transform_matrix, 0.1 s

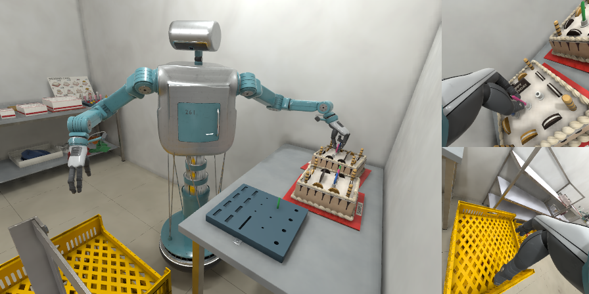R 325 -465 34, 0 0 -100, 100 0 0, 96, tips 15 -12 123, 21 106 124, 4 106 125. L 220 723 101, 4 2 -100, -81 -58 -5, 0, tips 15 -37 125, 16 -59 126, 7 -45 63. Base. Camera 1135 -107 506, -90 20 -38, 19 98 5
right matrix: 0.000 1.000 0.000 0.325 1.000 0.000 -0.001 -0.465 -0.001 0.000 -1.000 0.034; gripper: 0.096; thumb: 0.015 -0.012 0.123; index: 0.021 0.106 0.124; middle: 0.004 0.106 0.125
left matrix: 0.581 -0.812 0.044 0.220 -0.814 -0.581 0.017 0.723 0.012 -0.045 -0.999 0.101; gripper: 0.000; thumb: 0.015 -0.037 0.125; index: 0.016 -0.059 0.126; middle: 0.007 -0.045 0.063
base: 0.000 0.000 0.000

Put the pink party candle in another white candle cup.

left matrix: 0.581 -0.813 0.043 0.220 -0.814 -0.581 0.018 0.723 0.011 -0.045 -0.999 0.115; gripper: 0.007; thumb: 0.015 -0.031 0.125; index: 0.015 -0.064 0.126; middle: 0.007 -0.045 0.065
